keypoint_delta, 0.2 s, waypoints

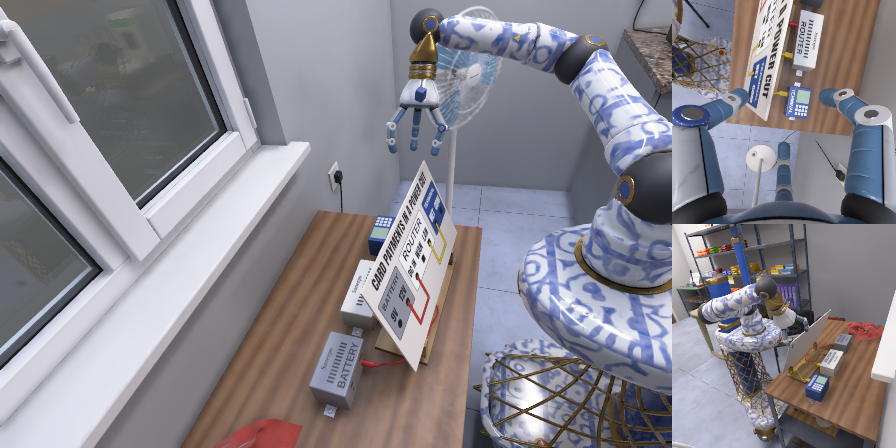R 113 445 749, -19 90 -39, -78 10 62, 89, tips 0 -52 147, 45 26 147, -46 26 147. Base. Camera 771, -11 65 75, 99 16 0

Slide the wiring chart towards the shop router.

R529455487412529546472471606t500499500i500500500m500500500 B500500500
